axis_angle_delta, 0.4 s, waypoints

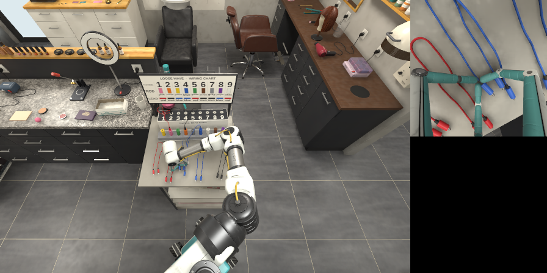R 518 -243 860, -2 -7 -100, -96 28 0, 8, tips 0 -10 168, 9 5 168, -10 4 168. Base. Head -42 57. Camera 28 -55 2044, 40 -35 -85, -66 -75 0

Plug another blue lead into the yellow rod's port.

position: 0.0 0.1 -0.2; rotation: 0.93 -0.33 -0.14 2.7; gripper: 0.5; thumb: 0.0 0.8 0.0; index: 0.1 0.1 -0.1; middle: -0.1 0.1 0.0
base: 0.0 0.1 0.0
head: 0.1 0.0
